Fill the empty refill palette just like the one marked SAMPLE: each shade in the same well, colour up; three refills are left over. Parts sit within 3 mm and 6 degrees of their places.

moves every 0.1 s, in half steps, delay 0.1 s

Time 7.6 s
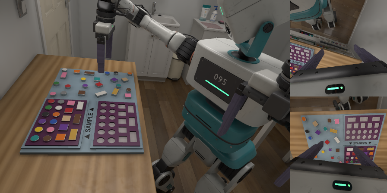C535 R473596431501600500494500400128e500559495 L568578314500600500555500417128e632532283

R500498500
hold
hold
R517522511500508500460
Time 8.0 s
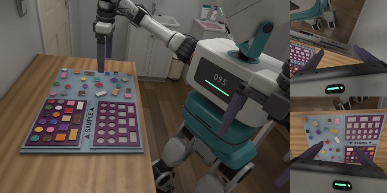C535 R473596431500600500494500400128e500558494 L568578314500600500555500417128e632532283

R535546522500518500460
R548562532500526500460
R556570535500530500500
R558574535500532498460
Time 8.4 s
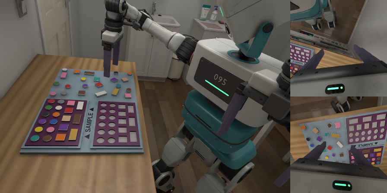C535 R481606437499600500479500402094e505564501 L568578314500600500555500417128e632532283

R558572537500532498460
R558572537500530498460
R558570535500530500460
R547558528500526500473
